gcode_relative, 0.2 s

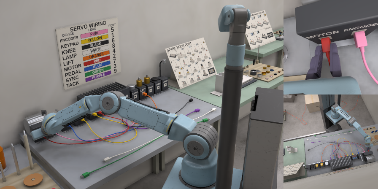R 884 -46 850, 68 -35 -64, -45 -89 0, 16. Base. Camera -151 1066 1705, 36 -84 -41, -93 -38 -3

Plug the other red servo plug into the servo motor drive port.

G91 G1 X0.0 Y0.0 Z0.0 A0.0 B-0.1 C0.0 S31.1
